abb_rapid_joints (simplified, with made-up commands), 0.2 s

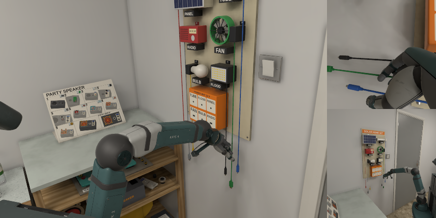R joints 31 12 95 21 -54, 584 -332 877, 10 -62 -78, 99 16 0, 20, tips 15 22 124, 16 71 125, 6 44 75. Torso joints 309. Base. Camera -365 -377 1454, 88 30 -36, 30 -95 -7
MoveAbsJ [30.7,12.0,95.1,21.2,-53.5], v10, fine, tool0;
g_MoveTo 20.0;
Set_thumb [15.0,22.4,124.3];
Set_index [15.6,71.1,125.4];
Set_middle [6.2,43.7,74.5];
Set_torso [309.2];
Set_base [0.0,0.0,0.0];

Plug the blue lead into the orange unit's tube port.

MoveAbsJ [30.8,13.6,96.0,18.8,-53.4], v100, fine, tool0;
g_MoveTo 12.5;
Set_thumb [15.0,27.3,124.3];
Set_index [14.7,66.2,125.4];
Set_middle [6.1,43.8,74.9];
Set_base [-0.2,0.0,0.0];
